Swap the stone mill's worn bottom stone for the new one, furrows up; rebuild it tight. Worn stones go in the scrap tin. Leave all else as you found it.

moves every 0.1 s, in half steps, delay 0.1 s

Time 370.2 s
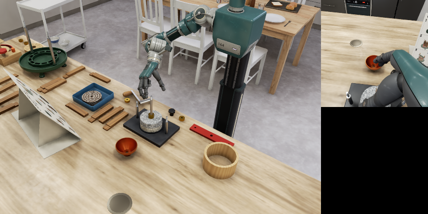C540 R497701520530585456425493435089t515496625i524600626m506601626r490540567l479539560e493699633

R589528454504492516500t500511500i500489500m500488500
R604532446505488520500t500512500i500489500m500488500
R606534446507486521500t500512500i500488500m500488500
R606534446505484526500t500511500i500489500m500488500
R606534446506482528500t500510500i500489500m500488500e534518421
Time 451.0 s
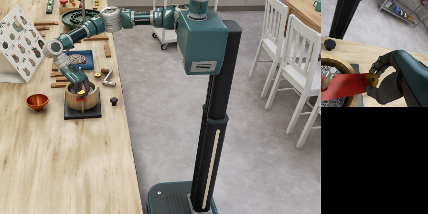C535 R425728592501600500587499451023t515529624i524567625m506567624r490543556l478542551e455667654

R508502494500624500500t503528489m500487495e537492620
R508504494500616500500e538484603
R508504491500608500500e532468580
R508504491500594500500t504530488e523456553
R506504492499576502500e516454534
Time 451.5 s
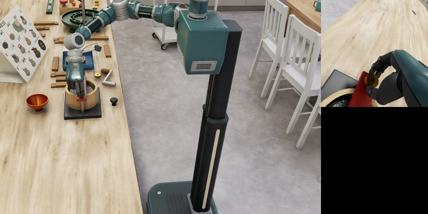C535 R425728592501600499505499400023t514528624i524566624m507566624r490543556l478542551e463663681

R505506494499562502500e507458516
R505506494500558500500
R505506494500558500500t506530489i498488497e498458493
R504506493502558501500
R504506493502558501500
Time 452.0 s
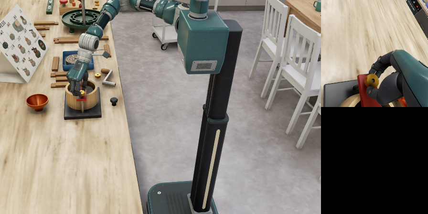C535 R425727592500600498453498412023t513528624i523565624m507566624r490543556l478542551e465651685

R502506494500560500500t507528490i498490497m499490496
R502506494500562500500t507526491i498491497m499491497
R502506494502578501500t507525491i499492497m499492497
R502506494503596503500e477532456
R502506494502610504500t505526491i499491497
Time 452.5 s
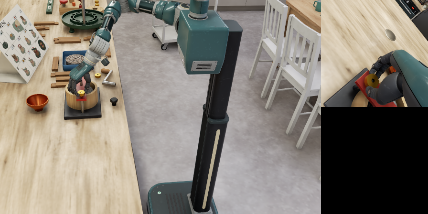C535 R425727592500600499412499453023t515527624i523565624m506566624r490543556l478542551e463654683

R500504494502618504500t505529489i498489497m500490496e466528411
R500504494503624503500t506533486i498487496m500488495
R498504496503626503500t507534486e473532390
R498504496503626503500e478516390
R500502497503626503500t508533486e484480389
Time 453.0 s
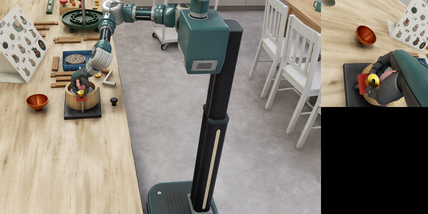C535 R426728591499600500415499552022t513528624i523565624m506566623r490543556l478542551e456661661

R498502499504626501500t507532487e492474399
R498502499504626501500t507530488i499488496e498472409
R498500499502596501500e499476433
R498500499502548501500t507529489m500488496
R500500500502514501500
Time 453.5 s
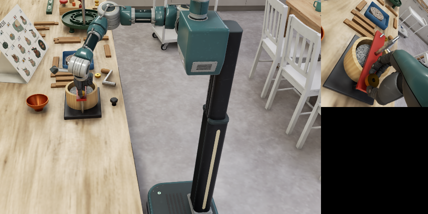C535 R425728591500600501494499600022t514529623i524566624m506567624r490543556l478542551e454656638

hold
Rt507527489
Rt506526491i498489497m499488496
Rt503513497i499495499m500494498
Rt499500500i501500500m501500500
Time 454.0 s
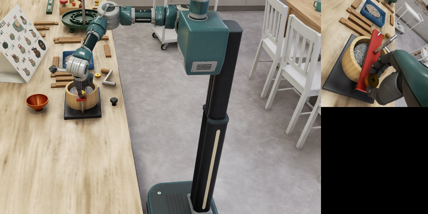C535 R426728591500600502496498600023t514529623i524566625m506567624r490543556l478542551e454655637

R498502499500498500500t500499500i500501500m500501500
R498502499500494500500t500499500i500502500m500502500
R501502498500466500500t501499500i500503500m500502500
R504498501500422500500t501498500i500504500m500503500e500466534
R506498502498390499500t501492500i500505500m500506500r500499502l500499501
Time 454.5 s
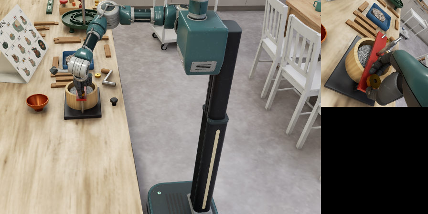C535 R425729591499600501481498598028t514526624i524569625m507570624r490543556l478542551e454655638

R506498502498378499500r500498506l501498505e504454566
R504500501498378499500t500494500m500502501r500499504l500498504
R504500498498378499500t500499501i500501501r500499507l501498506e513464587
R503502497498380499500
R503500497497378500500t500502500r500499505l501499504e526474599
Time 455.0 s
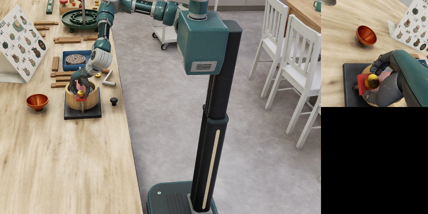C535 R425728591499600500405499531041t515518624i524574625m506574625r490541562l478539557e455644656

R503500497497378500500r500500502
R504498498497378497500e534472581
R503498497498404499500
R500496497497442500500
R501500496497468500500
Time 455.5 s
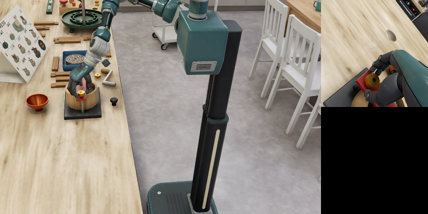C535 R426728591499600499420499440039t515520624i524573626m506574625r490540566l479539559e462637675

R498500499498478499500
R500500500498478499500
R501498498500478500500e500476484
R501498498500478500500
R504500498500480500500
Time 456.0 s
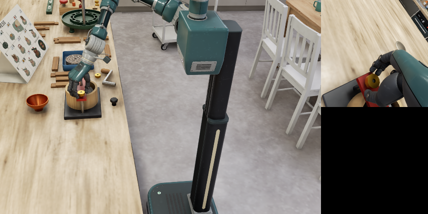C535 R425728591499600498435498424039t515520624i524573626m506574625r490541566l479539559e463634675

R504502498500478500500e500460466
R504500501500478500500e501456456
R501498498500478500500e501464464
R503500497500478500500
R504500495500474500500e496548539
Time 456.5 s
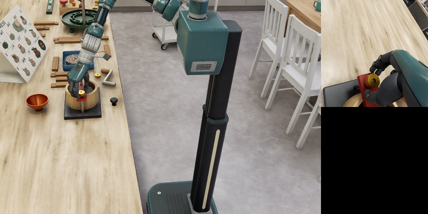C535 R425728591500600498451498413039t515520624i524573626m506574625r490541566l479539559e463625668

R508500496498472499500
R507498498498472499500
R506498500500472500500
R504498495500472500500
R504500495500472500500
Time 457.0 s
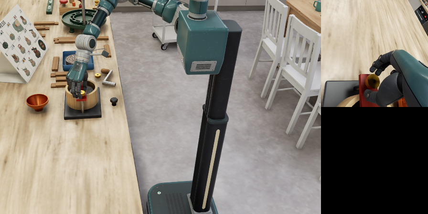C535 R425728591500600498472498404039t515520624i524573626m506574625r490541566l479539559e463639679

R504498498498472499500
R503498500497472500500
R501498498499456502500e494544495
R503498497499430502500
R501498496500406500500e476554448
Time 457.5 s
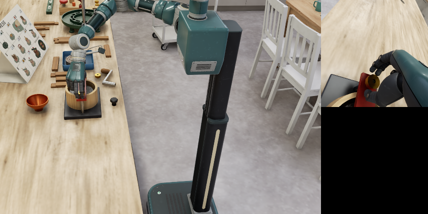C535 R425728591500600498502498400039t515520624i524573626m506574625r490541566l479539559e463651681

R500500497500390500500
R500498497497382500500e466532398
R501498498497378500500
R501496498500376500500e477508370
R503498500502376501500e482492364
